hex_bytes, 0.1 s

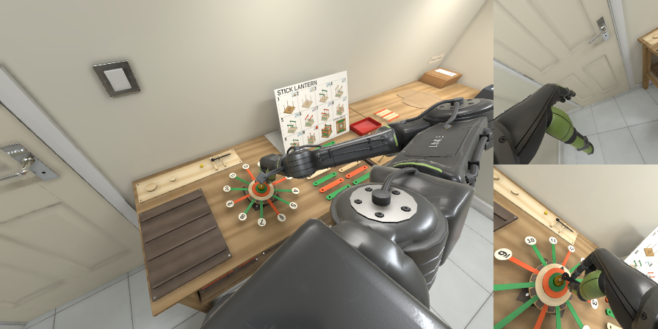R 72 529 408, -3 100 5, -44 -6 90, 0, tips 15 35 124, 16 55 125, 7 44 65, -10 42 57, -22 41 52. L -571 263 -174, 0 100 0, 66 0 -75, 96, tips 15 12 123, 21 -106 124, 4 -106 125, -13 -107 122, -28 -104 102. Base. Head -41 48. Camera 607, 0 74 67, 100 0 0

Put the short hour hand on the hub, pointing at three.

804800815800800800FFF800800800800800800800800800800800800800800800800800800800800800000800800800800800800800800800800800800800800800800800800800800
